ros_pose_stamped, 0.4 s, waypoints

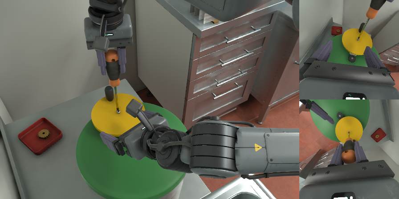R 357 33 455, 0 -1 -100, 87 -49 0, 33. L 398 126 353, 2 -86 -52, -100 -3 1, 94. Base. Camera 619 501 920, -42 -53 -74, -78 62 0
right_pose: {position: {x: 0.3573, y: 0.0334, z: 0.4547}, orientation: {x: 0.864, y: 0.504, z: -0.001, w: 0.003}}
right_gripper: {position: 0.0328}
left_pose: {position: {x: 0.3984, y: 0.1263, z: 0.3535}, orientation: {x: 0.624, y: -0.607, z: 0.351, w: 0.345}}
left_gripper: {position: 0.0940}
base: {forward: 0.0000, left: 0.0000, turn_left: 0.000}

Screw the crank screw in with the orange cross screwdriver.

right_pose: {position: {x: 0.3572, y: 0.0338, z: 0.4555}, orientation: {x: 0.539, y: 0.842, z: -0.001, w: 0.001}}
right_gripper: {position: 0.0015}
left_pose: {position: {x: 0.3983, y: 0.1259, z: 0.3532}, orientation: {x: 0.628, y: -0.604, z: 0.353, w: 0.340}}
base: {forward: 0.0000, left: 0.0005, turn_left: 0.000}
